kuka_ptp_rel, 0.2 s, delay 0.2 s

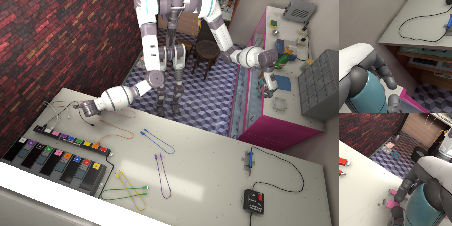R joints 57 -3 74 82 -80 -115 127, 426 -623 28, -3 -10 -99, -90 43 -2, 2, tips 25 44 132, 27 75 134, 8 56 79. L joints 24 31 10 113 21 -97 18, 621 482 204, 0 1 -100, -94 -35 -1, 2, tips 24 -42 133, 27 -75 135, 9 -54 93. Torso joints 568. Base. Camera 1141 -333 1102, -48 15 -86, 22 97 5

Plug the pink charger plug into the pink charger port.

R: PTP_REL {A1 0.02, A2 -0.12, A3 -0.10, A4 0.18, A5 -0.05, A6 -0.07, A7 -0.02}
R: GRIP(0.0)
L: PTP_REL {A1 -0.06, A2 0.03, A3 0.13, A4 -0.08, A5 0.10, A6 0.09, A7 -0.07}
L: GRIP(2.6)
